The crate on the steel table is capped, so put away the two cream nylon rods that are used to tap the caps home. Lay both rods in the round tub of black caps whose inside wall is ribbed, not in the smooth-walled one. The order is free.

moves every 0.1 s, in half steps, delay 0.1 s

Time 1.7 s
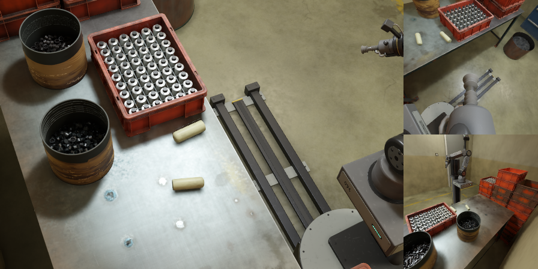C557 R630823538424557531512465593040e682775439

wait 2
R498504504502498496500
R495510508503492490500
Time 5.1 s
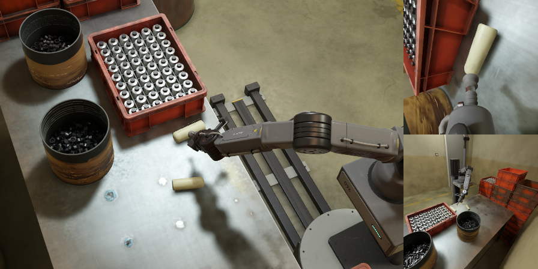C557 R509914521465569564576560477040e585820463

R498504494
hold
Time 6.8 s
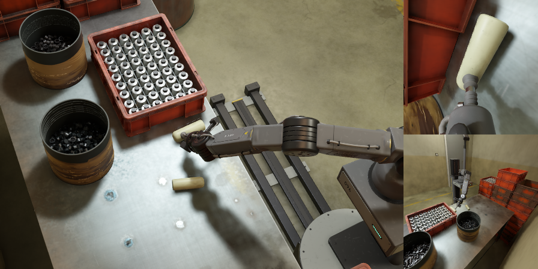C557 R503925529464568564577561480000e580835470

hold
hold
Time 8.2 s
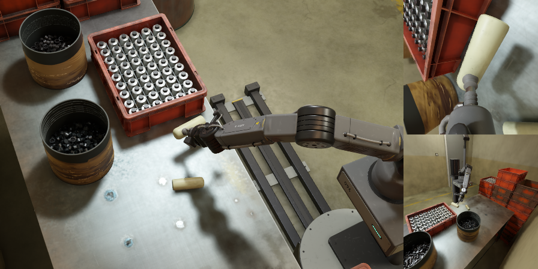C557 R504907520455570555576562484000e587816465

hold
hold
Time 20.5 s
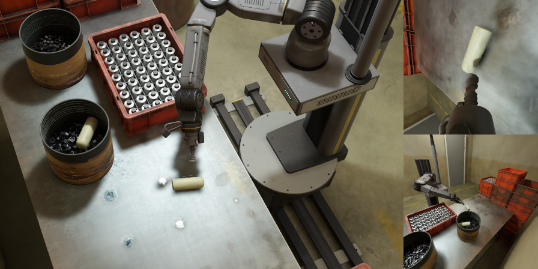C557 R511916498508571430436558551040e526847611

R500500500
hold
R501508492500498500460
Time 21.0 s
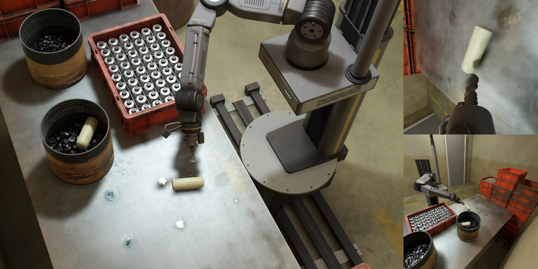C557 R511917497508571430436558551040e525848610

R503534470500498500500
R504530474
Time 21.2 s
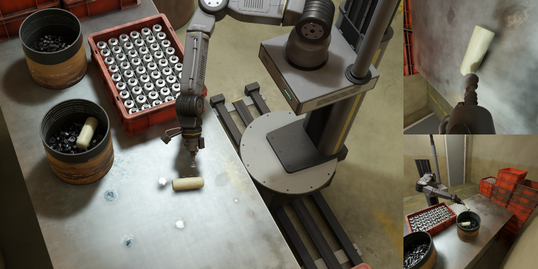C557 R511920494509571430436558551000e525850607

R504524480
R503516486
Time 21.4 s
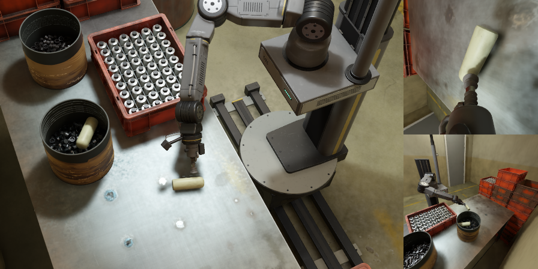C557 R512924491509571430436558550000e524853604

R501510492
R501506494
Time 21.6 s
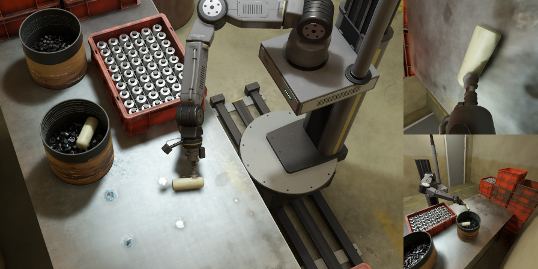C557 R512926489509571430436558550000e524854602

R500504494
R500504496
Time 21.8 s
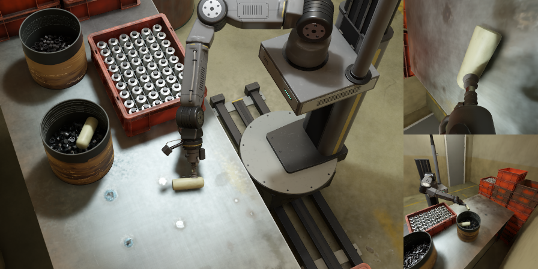C557 R512927489509571430435558550000e524855601

R500506496
R502506496
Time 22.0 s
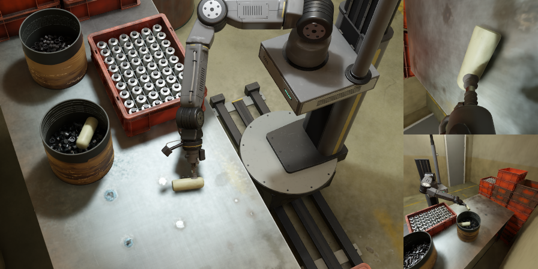C557 R512927488509571430435558550000e524855600

hold
hold
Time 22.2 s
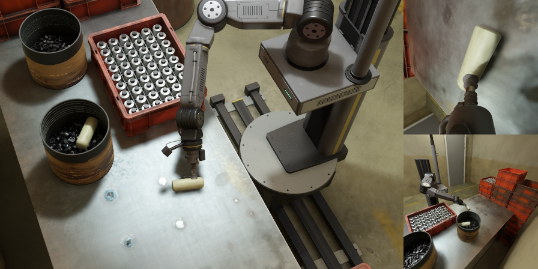C557 R512927488509571430435558550000e524855600

R500496502
R500488504
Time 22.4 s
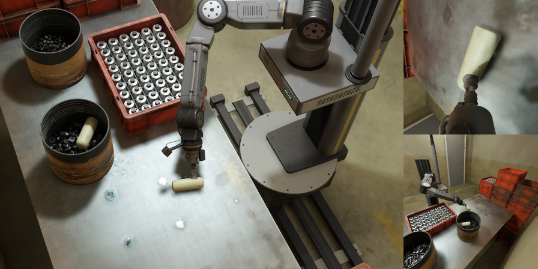C557 R512927488509571430435558550000e524855600

R499480506500502500500
R497476506500504500500
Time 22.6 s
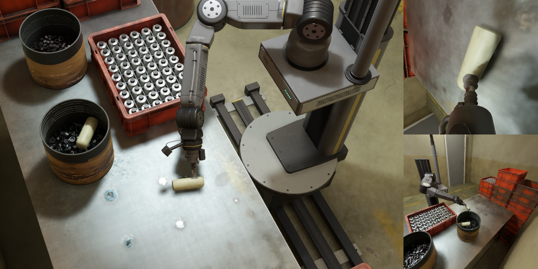C557 R512926488509571430436558550000e524854601

R495470506500508498500
R491462507500514496500
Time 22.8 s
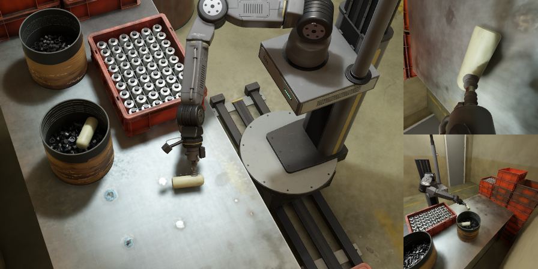C557 R512923489508571430436558551000e524851601

R487446509500520496500e504434504
R485432511500526496500e510412501
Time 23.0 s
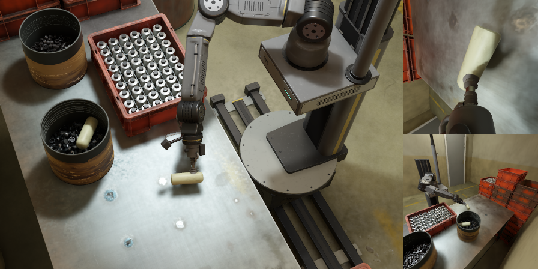C557 R511919490505571430440559554000e524846602

R483428511500528494500e518398495
R483432509500528494500e525398488
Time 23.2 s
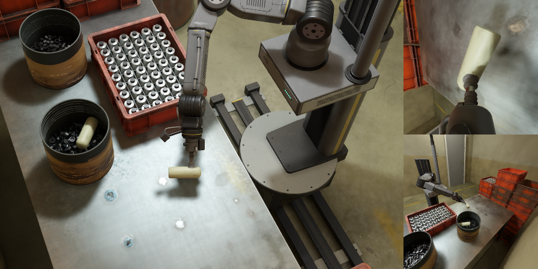C557 R509912491499571429447560560000e525837602

R487446507500522496500
R493462507500514498500
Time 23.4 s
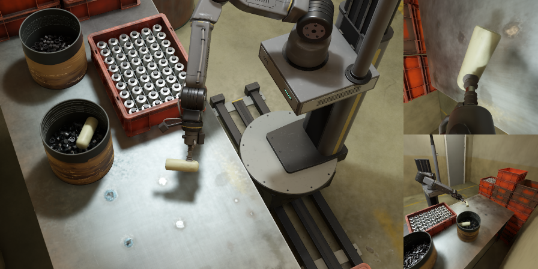C557 R507904492493570429455561565000e528825601

R494480504500508498500
hold
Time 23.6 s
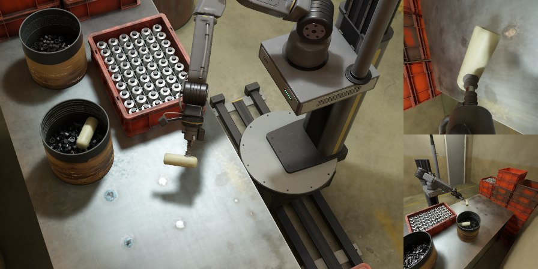C557 R506900493490570430460562568000e530819600

hold
R498478500500508500500
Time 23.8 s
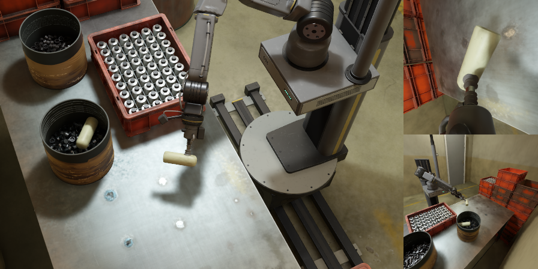C557 R506899493489571430461562568000e531818600

R490458503500516498500
R471446508500524496500
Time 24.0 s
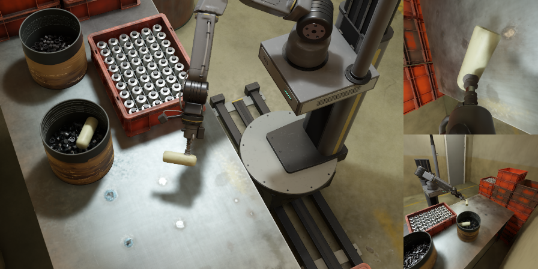C557 R505897493488571430463562569000e532815599

R445446515498532494500
R431444518496536494500
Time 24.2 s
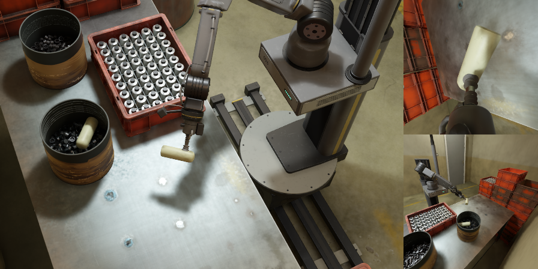C557 R503891494483571431470563572000e535809597

R425446520496536494500
R422448523498536494500
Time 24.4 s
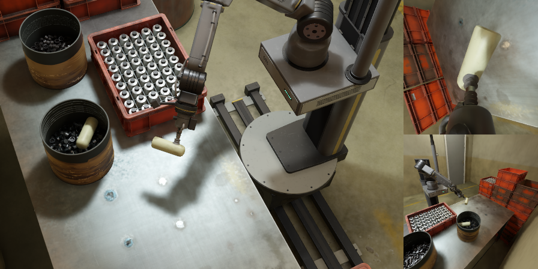C557 R495885496475570433482564574000e538804597

R420450523498536494500
R420454523496536494500
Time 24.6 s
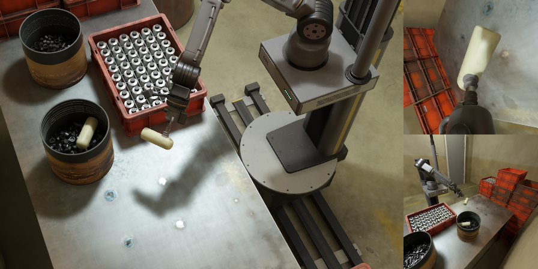C557 R486879499468570436494566575000e539802597

R416460523496536494500
R414468523498536494500
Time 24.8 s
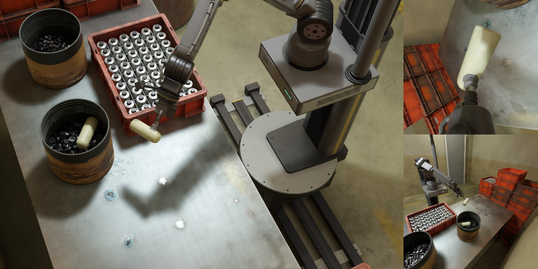C557 R477874501461570440506567574000e540801596

R414474523496536496500
R414480525496536496500
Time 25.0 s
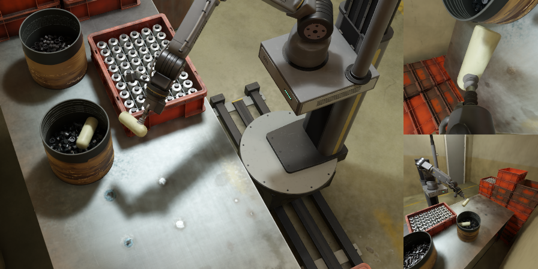C557 R468870504455570445518567572000e540801594

R412486525496536496500
R408494526496536496500
